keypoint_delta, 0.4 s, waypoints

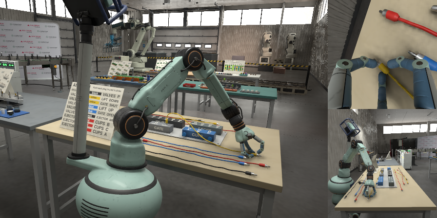R 468 502 1061, 51 82 -27, -72 57 38, 26, tips 0 -21 133, 18 10 132, -18 10 132. Base. Camera 510, 1 25 97, 100 -3 0

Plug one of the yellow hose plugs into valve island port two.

R500500500494504504507494497t500505500i496498501m504499501 B500500500
